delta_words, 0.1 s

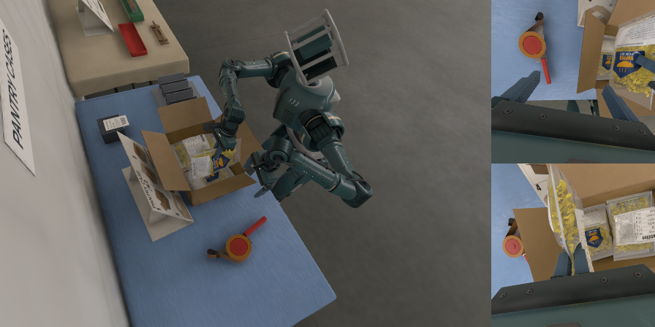R -19 934 712, -30 94 -16, -46 1 89, 6. L 121 880 564, -30 95 7, -34 -18 93, 110. Base. Camera 1240, 9 81 58, 99 -11 0

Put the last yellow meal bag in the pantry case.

R down 9 away 1 tipaway 0 open 1 L right 0 B500500500
